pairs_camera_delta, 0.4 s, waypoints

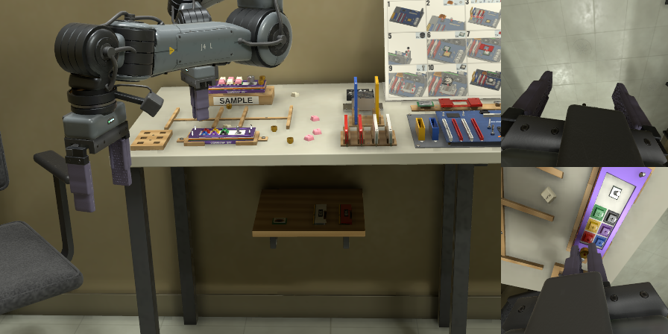R -116 -124 1936, 5 94 35, 43 30 -85, 13. L -215 33 1223, 5 94 35, 37 -34 87, 94. Base. Camera 616, -5 -94 -35

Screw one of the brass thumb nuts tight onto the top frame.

R: position x=-15 y=+5 z=+12 rotation rx=+0.0 ry=-3.1 rz=-0.7 grip=-7 | L: position x=+0 y=+0 z=+0
